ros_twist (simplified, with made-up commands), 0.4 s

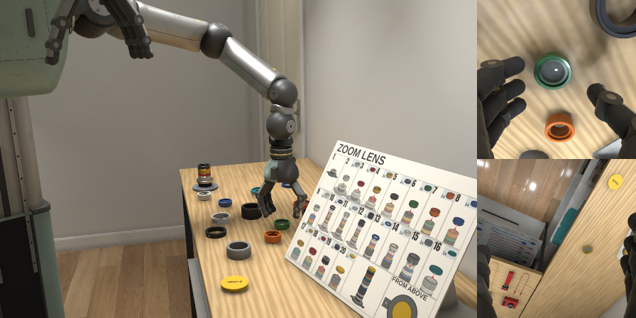R 515 45 1348, 0 0 -100, 0 100 0, 126, tips 0 -75 145, 23 74 147, 0 74 147, -23 74 147. L 369 578 901, 0 -1 -100, 93 36 0, 60, tips 0 40 145, 23 -38 147, 0 -38 146, -23 -38 147. Base. Camera 1275 -297 1363, -75 61 -24, 64 77 -5

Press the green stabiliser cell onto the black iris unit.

right_twist: {linear: {x: 0.000, y: 0.000, z: 0.000}, angular: {x: 0.00, y: 0.00, z: 0.00}}
right_gripper: {position: 0.126}
right_thumb: {thumb_x: 0.000, thumb_y: 0.000, thumb_z: 0.000}
right_index: {index_x: 0.000, index_y: 0.000, index_z: 0.000}
right_middle: {middle_x: 0.000, middle_y: 0.000, middle_z: 0.000}
right_ring: {ring_x: 0.000, ring_y: 0.000, ring_z: 0.000}
left_twist: {linear: {x: -0.006, y: 0.007, z: -0.058}, angular: {x: 0.01, y: 0.02, z: -0.02}}
left_gripper: {position: 0.056}
left_thumb: {thumb_x: 0.000, thumb_y: -0.004, thumb_z: 0.000}
left_index: {index_x: 0.000, index_y: 0.001, index_z: 0.001}
left_middle: {middle_x: 0.000, middle_y: 0.002, middle_z: 0.000}
left_ring: {ring_x: 0.000, ring_y: 0.001, ring_z: 0.001}
cmd_vel: {linear: {x: 0.000, y: 0.000}, angular: {z: 0.000}}
